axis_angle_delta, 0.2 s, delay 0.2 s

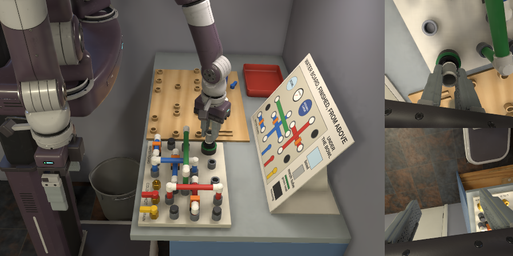R 94 -382 247, 0 0 -100, 0 100 0, 94. L 409 -23 87, 0 1 -100, -85 52 1, 23. Base. Camera 322 -905 828, 3 77 -63, 100 -1 4

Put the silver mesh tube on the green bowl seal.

right position: 0.0 0.0 0.0
left position: 0.1 0.0 -0.8; gripper: 0.0
base: 0.0 0.0 0.0
